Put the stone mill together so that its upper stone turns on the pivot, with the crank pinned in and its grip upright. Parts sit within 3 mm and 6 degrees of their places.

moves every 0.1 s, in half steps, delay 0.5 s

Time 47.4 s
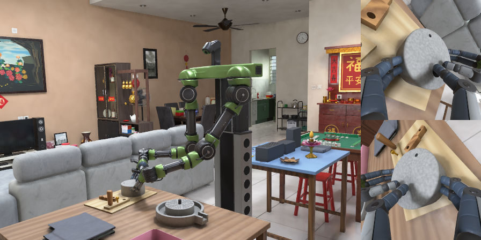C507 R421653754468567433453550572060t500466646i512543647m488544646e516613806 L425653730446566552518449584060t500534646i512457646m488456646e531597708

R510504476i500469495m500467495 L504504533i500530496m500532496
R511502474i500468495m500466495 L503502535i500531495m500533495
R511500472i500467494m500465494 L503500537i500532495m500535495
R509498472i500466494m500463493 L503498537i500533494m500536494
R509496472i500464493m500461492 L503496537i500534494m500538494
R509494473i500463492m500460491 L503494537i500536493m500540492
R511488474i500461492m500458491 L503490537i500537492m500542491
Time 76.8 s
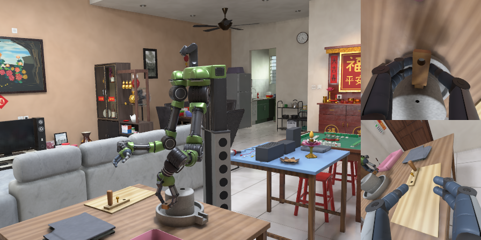C507 R395626763481537409412536533050t500466646i512533647m488533647e473611846 L479642622504600497411505546026t500522645i512479646m488479646e514599698

hold
hold
Lt500487495i500512496m500511496
L503494505t500499500i500501500m500501500
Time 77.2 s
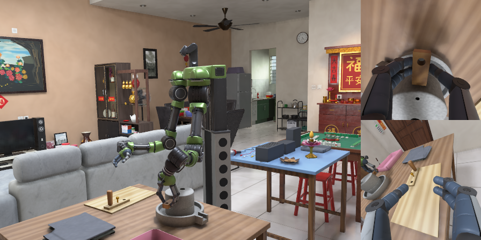C507 R395626763481537409412536533050t500466646i512533647m488533647e473611846 L479642623504600497411505546026t500522645i512479646m488479646e514600699

L503492505t500501500i500499500m500499500
L502488507t500502500i500497500m500498500
L496476511500498500500t500503500i500497500m500497500
L486464518501496498500t500503500i500497500m500497500
L466458533499492496500
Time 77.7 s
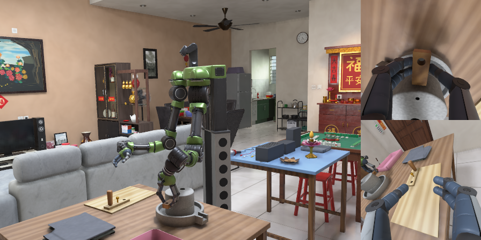C507 R395626763481537409412536533050t500466646i512533647m488533647e473611846 L479642623504600497411505546028t500523645i512478646m488478646e514600699

L445458551500488494500t500502500i500498500m500498500
L426466572499484491500
L410474586499482491500t500501500
L403484596499480491500t500501500m500499500
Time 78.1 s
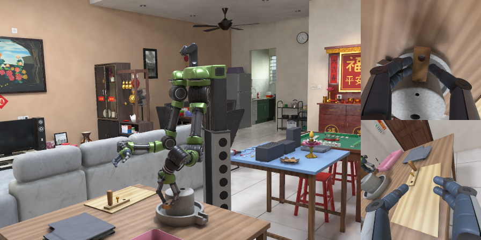C507 R395626763481537409412536533050t500466646i512533647m488533647e473611846 L479638625505600497411505545034t500526645i512475647m488475647e514600700

L400490598498480493500
L400496598499480497500
L398498597498480499500
L400502598497480501500
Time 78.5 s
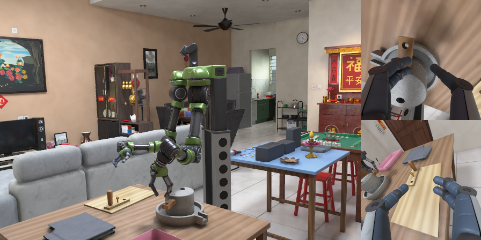C507 R395626763481537409413536533050t500466646i512533647m488533647e473611846 L467632635510599497408510537038t500528645i512473647m488473647e509602706

L398504597497480501500
L400508598499482504500
L400508598498482506500
L400512598499484508500
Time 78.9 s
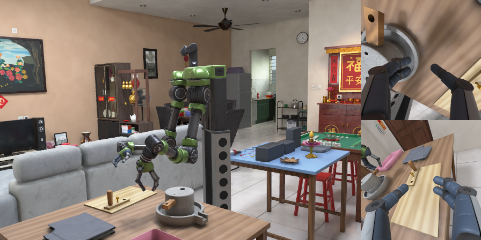C507 R395626763481537409412536533050t500466646i512533647m488533647e473611846 L449632652513599498404513525039t500528645i512473647m488473647e504605715

L403516596499484510500
L403524594501484511500
L409530592500484513500
L418538582502488513500
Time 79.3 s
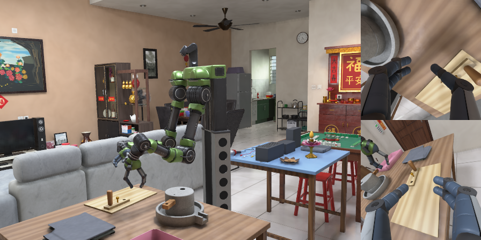C507 R395626763481537409413536533050t500466646i512533647m488533647e473611846 L431633668513599498402513514039t500528645i512473647m488472647e500606722

L431542570502490513500
L452538549503492511500
L470528532
L487516515
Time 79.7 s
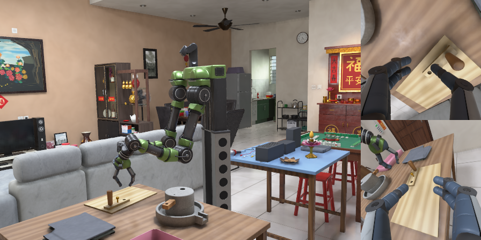C507 R395626763481537409413536533050t500466646i512533647m488533647e473611846 L414637685507600499400507504039t500528645i512473647m488472647e497607729

hold
L499500502499500502500
L502498501
hold
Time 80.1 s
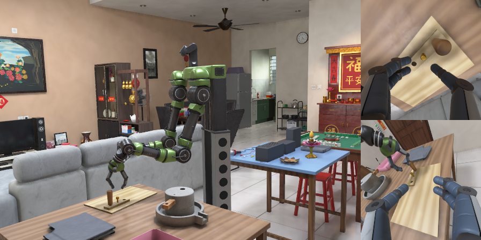C507 R395626763481537409413536533050t500466646i512533647m488533647e473611846 L404644695501600500400501499039t500528645i512473647m488472647e496607732

hold
hold
hold
L503500499
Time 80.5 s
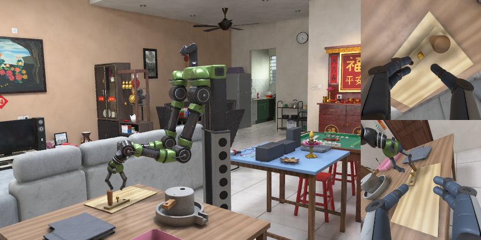C507 R395626763481537409413536533050t500466646i512533647m488533647e473611846 L403645695500600500400500498039t500528645i512473647m488472647e496607733

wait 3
L500508500t500496500i500504500m500504500
L500522500i500505500m500505500
L498538499t500495500i500505500m500505500
L500552500t500496500i500505500m500505500
